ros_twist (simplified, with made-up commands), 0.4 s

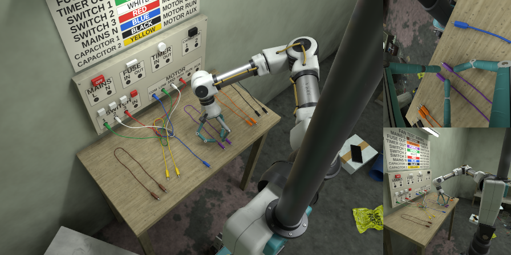R 402 -262 15, -51 3 -86, 86 -5 -52, 33, tips 0 -23 168, 20 12 167, -19 12 168. Base. Camera -17 295 1036, 44 -41 -80, -66 -75 1

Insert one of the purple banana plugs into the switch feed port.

twist: {linear: {x: -0.032, y: 0.006, z: -0.055}, angular: {x: -0.01, y: -0.02, z: -0.03}}
gripper: {position: 0.019}
thumb: {thumb_x: 0.000, thumb_y: 0.018, thumb_z: 0.000}
index: {index_x: -0.014, index_y: -0.008, index_z: 0.000}
middle: {middle_x: 0.015, middle_y: -0.012, middle_z: 0.000}
cmd_vel: {linear: {x: 0.000, y: 0.000}, angular: {z: 0.000}}
